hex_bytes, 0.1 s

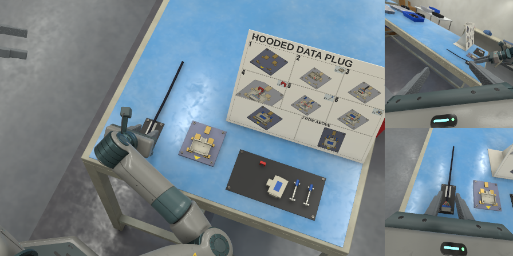R -126 1300 663, 23 78 59, 94 -1 -35, 42. L -477 1166 876, 92 38 8, 25 -43 -87, 128. Base. Camera 2102, 0 89 46, 100 -1 0

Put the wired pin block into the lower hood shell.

800800800800800800ACB800800800800800800000800800800
